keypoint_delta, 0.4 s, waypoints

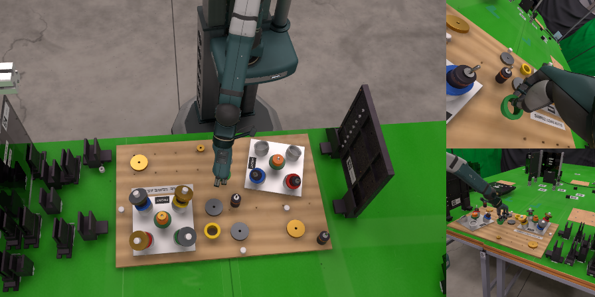R 73 1378 640, 0 100 -1, -18 -1 -98, 3, tips 15 37 124, 22 55 125, 4 54 126. Base. Camera 1448, 5 88 48, 100 -6 0

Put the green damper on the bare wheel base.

R534440513490500490494500498t500507497i499495498m500497499 B500500500
